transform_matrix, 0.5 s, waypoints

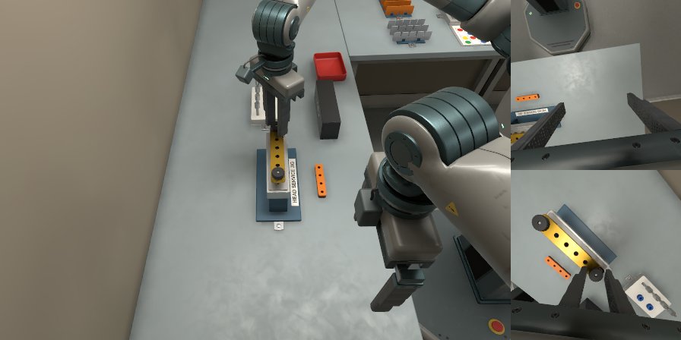R 635 -104 145, 0 0 -100, 59 -81 0, 36. L 504 273 247, 0 0 -100, 0 100 0, 128. Base. Camera 647 477 729, 5 -61 -79, -100 -1 -5
right matrix: 0.808 0.589 -0.002 0.635 0.589 -0.808 -0.002 -0.104 -0.003 0.000 -1.000 0.145; gripper: 0.036
left matrix: -1.000 -0.001 -0.002 0.504 -0.001 1.000 -0.001 0.273 0.002 -0.001 -1.000 0.247; gripper: 0.128
base: 0.000 0.000 0.000

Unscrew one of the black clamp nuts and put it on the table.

right matrix: 0.753 -0.658 -0.005 0.634 -0.658 -0.753 0.003 -0.104 -0.006 0.001 -1.000 0.144
left matrix: -1.000 -0.001 -0.001 0.504 -0.001 1.000 0.000 0.273 0.001 0.000 -1.000 0.247
